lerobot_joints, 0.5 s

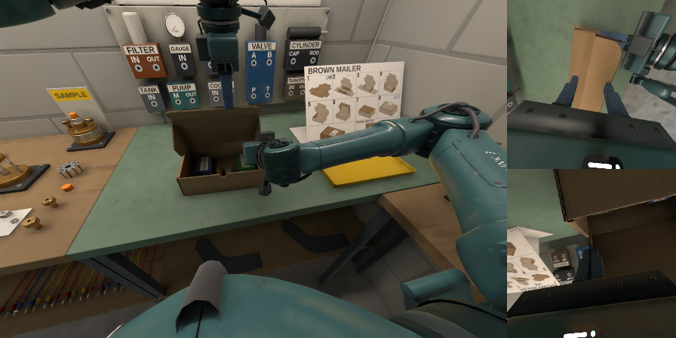R joints 91 40 -98 130 -159 91 96, 505 -124 120, 91 -5 -42, 5 100 -1, 2. L joints 124 -2 -100 57 -63 95 -35, 505 -45 261, 15 -1 -99, -99 6 -15, 48. Torso joints 283. Base. Head -13 42. Camera 108 -17 397, 72 -16 -67, -22 -98 0
{"right_j1.pos": 90.9, "right_j2.pos": 39.9, "right_j3.pos": -97.8, "right_j4.pos": 130.2, "right_j5.pos": -159.0, "right_j6.pos": 90.9, "right_j7.pos": 96.2, "right_grip.pos": 2, "left_j1.pos": 123.6, "left_j2.pos": -2.2, "left_j3.pos": -100.3, "left_j4.pos": 56.8, "left_j5.pos": -62.9, "left_j6.pos": 94.5, "left_j7.pos": -35.4, "left_grip.pos": 44, "t1.pos": 282.9, "forward.pos": 0.0, "left.pos": 0.0, "turn_left.pos": 0.0, "pan.pos": -12.6, "tilt.pos": 42.4}

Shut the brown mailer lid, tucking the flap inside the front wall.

{"right_j1.pos": 91.2, "right_j2.pos": 39.6, "right_j3.pos": -97.6, "right_j4.pos": 131.3, "right_j5.pos": -158.8, "right_j6.pos": 91.2, "right_j7.pos": 95.9, "right_grip.pos": 0, "left_j1.pos": 117.8, "left_j2.pos": -2.5, "left_j3.pos": -101.8, "left_j4.pos": 57.0, "left_j5.pos": -62.6, "left_j6.pos": 93.0, "left_j7.pos": -34.5, "left_grip.pos": 42, "t1.pos": 282.3, "forward.pos": 0.2, "left.pos": 0.0, "turn_left.pos": 0.0, "pan.pos": -12.6, "tilt.pos": 42.4}
